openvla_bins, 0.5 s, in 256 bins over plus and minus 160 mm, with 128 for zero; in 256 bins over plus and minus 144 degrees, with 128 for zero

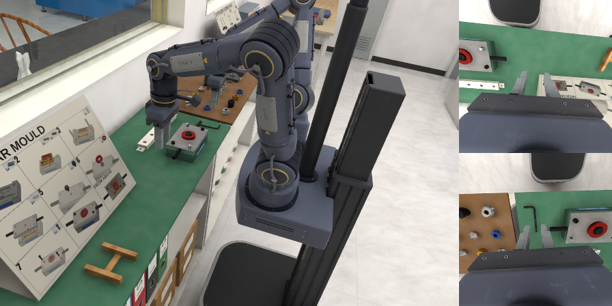R -58 -191 1353, -13 82 56, -21 53 -82, 22. L -189 -35 996, -13 82 56, -27 51 -81, 35. Base. Camera 724, 13 -82 -56

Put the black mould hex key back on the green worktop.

done
